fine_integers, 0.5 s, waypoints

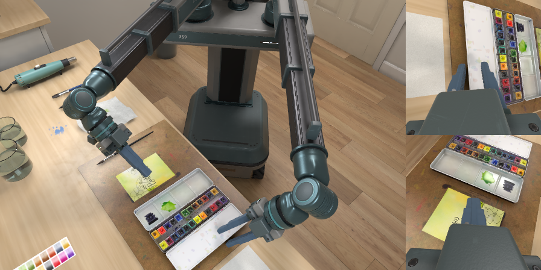R 794 -209 52, 31 67 -67, 91 -42 1, 0. L 935 19 32, 8 -65 -76, -61 -63 47, 26. Camera 1222 -11 735, -64 -7 -76, -11 99 1
79395,-20865,5207,-21299,-13723,-9478,0,93481,1854,3153,23472,-7711,3932,2573

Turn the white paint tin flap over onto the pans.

79350,-20792,5222,-21292,-13722,-9485,1,92865,1322,3405,23295,-7620,4061,2573
